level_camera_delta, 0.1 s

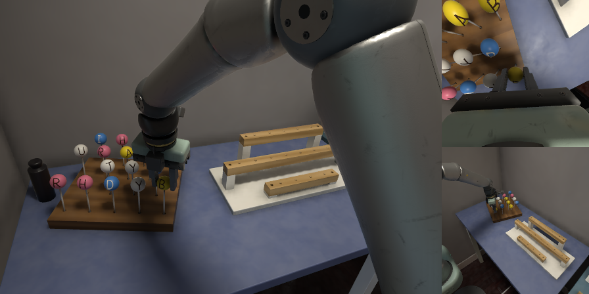R -104 422 514, 0 99 13, 98 3 -21, 33. Base. Camera 543, 3 52 85, 100 -6 0

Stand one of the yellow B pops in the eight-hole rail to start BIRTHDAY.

R503474503500499500499
